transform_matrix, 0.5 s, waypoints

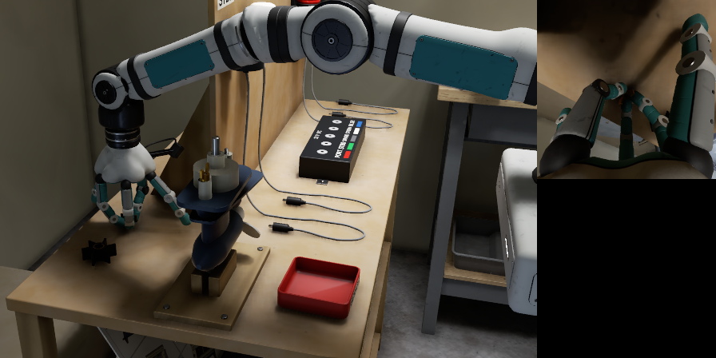R 790 -110 19, 0 0 -100, 18 98 0, 10, tips 0 -13 146, 101 -33 139, 8 10 147, -8 11 147, -100 -32 139. Base. Camera 278 882 606, 22 -88 -42, -97 -25 2
matrix: -0.984 0.178 -0.001 0.790 0.178 0.984 0.002 -0.110 0.001 0.002 -1.000 0.019; gripper: 0.010; thumb: 0.000 -0.013 0.146; index: 0.101 -0.033 0.139; middle: 0.008 0.010 0.147; ring: -0.008 0.011 0.147; little: -0.100 -0.032 0.139
base: 0.000 0.000 0.000

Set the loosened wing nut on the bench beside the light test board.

matrix: -0.984 0.178 0.000 0.790 0.178 0.984 0.002 -0.110 0.000 0.002 -1.000 0.015; gripper: 0.000; thumb: 0.000 -0.009 0.144; index: 0.102 -0.034 0.138; middle: 0.006 0.008 0.145; ring: -0.007 0.007 0.146; little: -0.101 -0.032 0.139
